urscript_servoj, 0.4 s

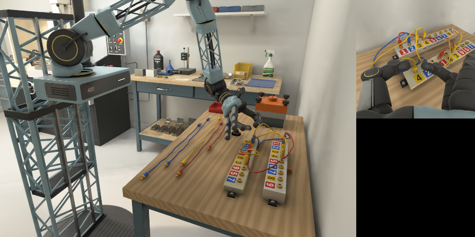R joints -24 58 15 107 75 -70 70, 754 212 968, 72 -52 -46, -59 -80 -1, 24, tips 0 -24 158, 30 122 160, 0 23 160, -30 124 157. Torso joints 649. Base. Camera 775 -762 1350, -32 88 -35, 94 34 0
servoj([-0.4149, 1.0146, 0.2595, 1.8682, 1.3017, -1.2153, 1.2212])
rq_move(215)
set_thumb([0.000, -0.024, 0.158])
set_index([0.030, 0.122, 0.160])
set_middle([0.000, 0.023, 0.160])
set_ring([-0.030, 0.124, 0.157])
set_torso([0.649])
set_base([0.000, 0.000, 0.0000])

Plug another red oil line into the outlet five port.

servoj([-0.4248, 0.9936, 0.2689, 1.8832, 1.3245, -1.2293, 1.2050])
rq_move(217)
set_index([0.030, 0.124, 0.157])
set_middle([0.000, 0.022, 0.160])
set_base([0.000, 0.000, -0.0001])
